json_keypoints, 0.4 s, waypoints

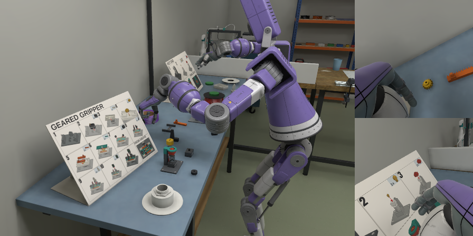R 497 -370 226, 66 24 -71, 34 -94 0, 83, tips 15 -2 124, 24 95 125, 7 96 125, -10 40 66. L 560 305 101, 0 0 -100, -97 -24 0, 16, tips 15 -25 125, 15 -69 125, 6 -44 75, -10 -40 66. Base. Camera 31 1462 657, 29 -87 -39, -95 -32 0
{"right": {"points": [417.8, -399.3, 311.4, 479.5, -322.2, 226.1, 514.7, -418.6, 226.1], "thumb": [14.8, -2.1, 124.3], "index": [23.8, 95.3, 125.2], "middle": [6.7, 95.5, 125.4], "ring": [-9.9, 39.9, 65.8]}, "left": {"points": [560.5, 305.4, 220.9, 542.4, 300.7, 101.0, 577.8, 309.5, 100.9], "thumb": [15.4, -24.8, 124.6], "index": [15.2, -68.6, 125.2], "middle": [6.1, -43.9, 74.7], "ring": [-10.2, -40.2, 65.9]}, "base": [0.0, 0.0, 0.000]}

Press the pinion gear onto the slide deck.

{"right": {"points": [418.0, -399.6, 311.2, 479.8, -322.5, 226.0, 514.9, -418.6, 226.0], "thumb": [14.9, -2.2, 124.3], "index": [23.8, 95.5, 125.2], "middle": [6.6, 95.7, 125.4], "ring": [-9.9, 39.9, 65.2]}, "left": {"points": [677.7, 308.5, 183.4, 660.3, 304.0, 63.4, 695.8, 313.1, 63.5], "thumb": [15.5, -24.7, 124.7], "index": [15.3, -68.9, 125.9], "middle": [6.0, -43.9, 74.7], "ring": [-10.1, -40.7, 66.0]}, "base": [-0.2, -0.2, 0.000]}
